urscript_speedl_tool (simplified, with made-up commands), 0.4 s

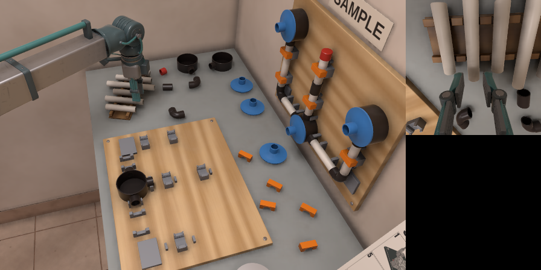R -205 753 912, 0 100 0, 13 0 99, 28. Base. Camera 1662, 1 72 69, 100 -1 0

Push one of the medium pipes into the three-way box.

speedl(in_tool([0.000, 0.000, 0.060, 0.00, 0.00, 0.00]), a=5)
rq_move(180)
set_base([0.000, 0.000, 0.000])
